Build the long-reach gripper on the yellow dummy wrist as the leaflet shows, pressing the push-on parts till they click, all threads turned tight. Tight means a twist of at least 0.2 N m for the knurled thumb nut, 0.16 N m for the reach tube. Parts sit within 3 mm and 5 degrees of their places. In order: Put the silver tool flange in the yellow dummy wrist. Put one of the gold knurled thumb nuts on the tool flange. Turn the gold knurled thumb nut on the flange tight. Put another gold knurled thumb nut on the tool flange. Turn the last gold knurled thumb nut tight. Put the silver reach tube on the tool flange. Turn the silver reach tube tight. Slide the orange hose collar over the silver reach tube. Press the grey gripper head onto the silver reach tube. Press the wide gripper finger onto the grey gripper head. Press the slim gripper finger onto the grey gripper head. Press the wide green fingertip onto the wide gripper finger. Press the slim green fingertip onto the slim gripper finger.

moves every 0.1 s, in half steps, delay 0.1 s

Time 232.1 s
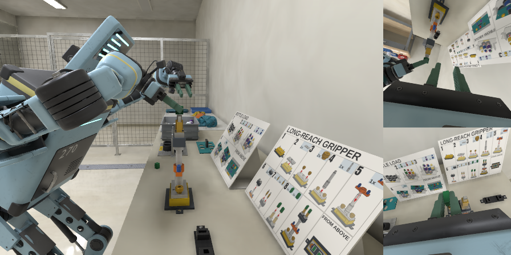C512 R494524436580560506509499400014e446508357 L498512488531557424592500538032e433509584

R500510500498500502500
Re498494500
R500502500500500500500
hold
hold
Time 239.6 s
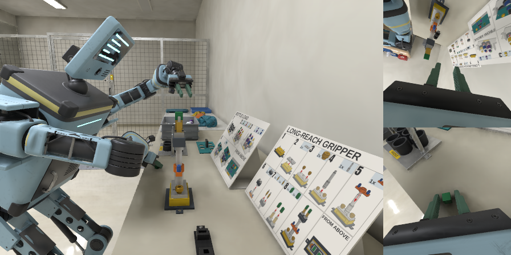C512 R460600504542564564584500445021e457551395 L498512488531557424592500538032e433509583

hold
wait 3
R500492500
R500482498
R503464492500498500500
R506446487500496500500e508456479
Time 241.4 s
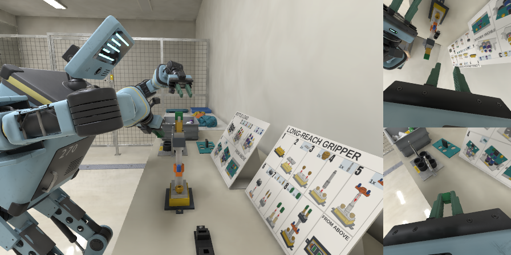C512 R468553482530564570592500461018e451514365 L498512488531557424592500538032e433509584

R519406447500486500500
R520412445500486500500
R527422436500486500500
R533432429500484500500
R540446422500482500500
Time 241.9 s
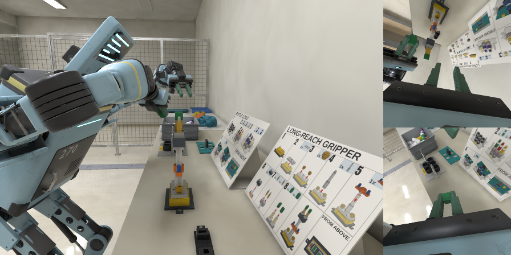C512 R474530466522565573596500472018e443510352 L498512488531557424592500538032e433509583

R545456416500482500500
R548460413500482500500e489512480
R548460413500480500500
R548460413500480498500
R549466415500482498500
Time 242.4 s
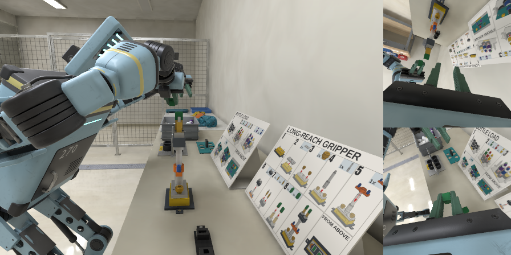C512 R487516442507564576600500491018e440515345 L498512488531557424592500538032e433509583

R554482422498482500500
R558502433498484500500
R560526447498486500500
R556542459498490500500
R543540475498492500500
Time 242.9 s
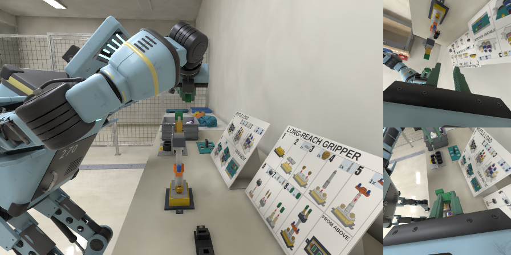C512 R501514425496564577600500505018e443516349 L498512488531557424592500538032e433509583

R529528487
R515514494
hold
hold
hold
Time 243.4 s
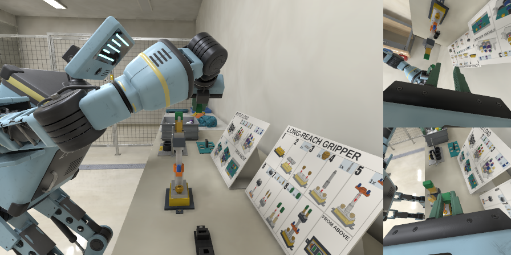C512 R508520421493565576600500509018e446518353 L498512488531557424592500538032e433509583

R491502505
R480502511
R465504516500498500500
R454504520
R450506522498500502500e481504470
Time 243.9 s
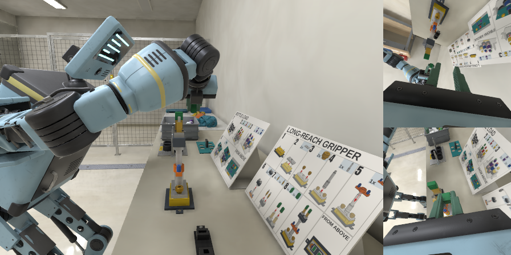C512 R501521424493565576600500509018e444520349 L498512488531557424592500538032e433509583

R450506522e480500472
R460508518e485502479
R474514512500498502500
R487512504
R496512501
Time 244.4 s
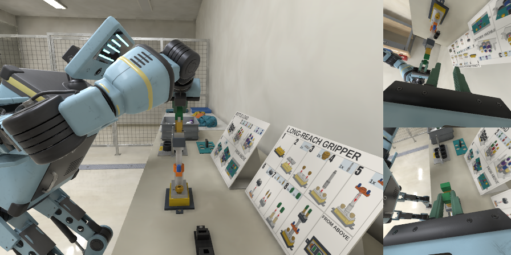C512 R492524428492566575600501510018e440521344 L498512488531557424592500538032e433509583

R500510500
R500508500
R500508500
R500510500
hold
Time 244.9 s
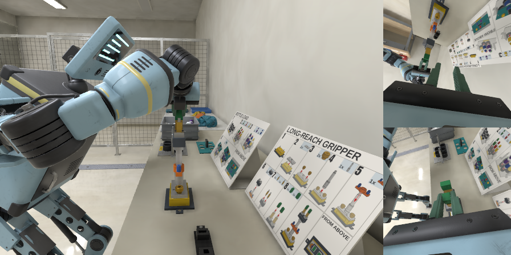C512 R492526428492566575600501510018e440522343 L498512488531557424592500538032e433509583

hold
R502504500498500500500
hold
hold
R502508500
R502516500
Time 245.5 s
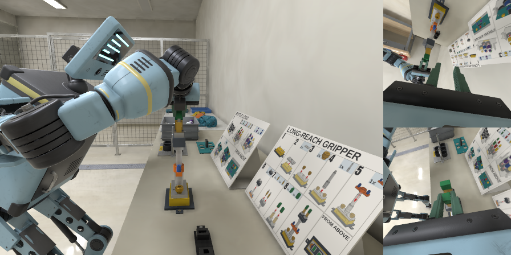C512 R492526428492566575600501510018e440522343 L498512488531557424592500538032e433509583

R502526502
R501528504
R501528506
R501528506
hold
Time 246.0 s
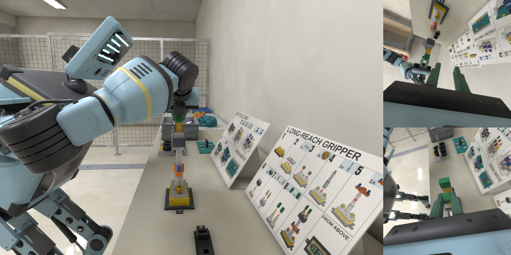C512 R492529428493565575600500510018e440524342 L498512488531557424592500538032e433509583

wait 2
R501518504
R502512502
R502506500498498500500
R500502500500498500514
R500500500
hold
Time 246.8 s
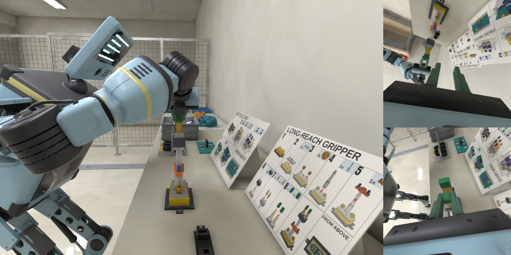C512 R492529428492565575599500510025e440525342 L498512488531557424592500538032e433509583

hold
R500498498
R501492492
R501484482
R501474470
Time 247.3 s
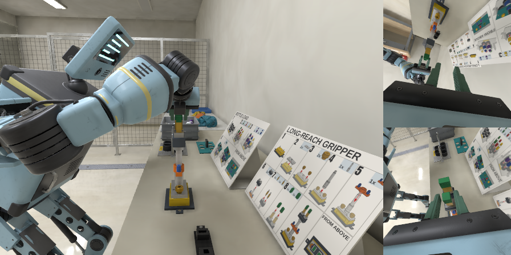C512 R492528426492565575599500511032e439524342 L498512488531557424592500538032e433509583

R503466462
R504470466
R502480474
R500490486
hold
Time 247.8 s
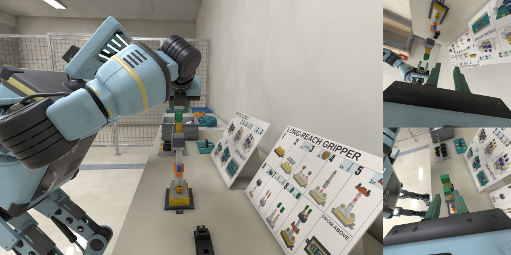C512 R492521419492565575599500510032e438521341 L498512488531557424592500538032e433509583

hold
hold
R501496496
R502492490
R499484480
R498478467
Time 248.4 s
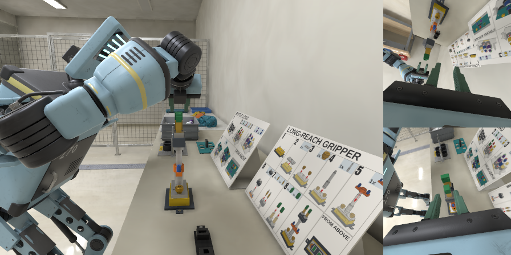C512 R493520417492566575599500510032e438520341 L498512488531557424592500538032e433509583

R495474459500500498500e486486487
R493476456e486484487
R494480462
R498490475
R500494490
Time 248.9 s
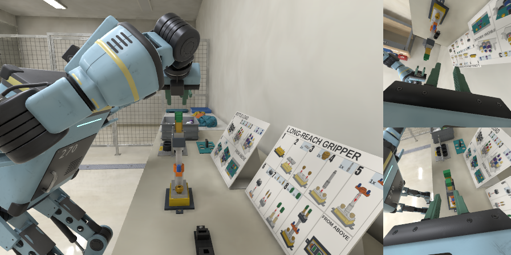C512 R492514407493565575599499510032e435518338 L498512488531557424592500538032e433509584

hold
hold
hold
hold
hold
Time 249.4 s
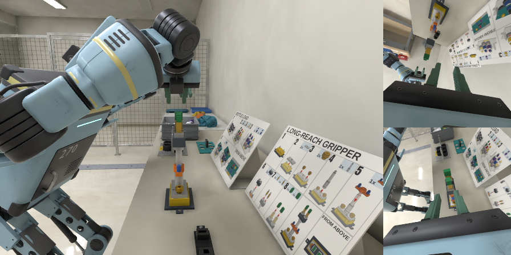C512 R492513406492565575599500510032e435518338 L498512488531557424592500538032e433509583

hold
hold
hold
hold
hold
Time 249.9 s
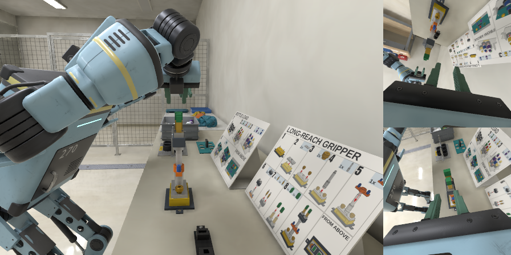C512 R492513406492566575599500510032e435518338 L498512488531557424592500538032e433509583

done
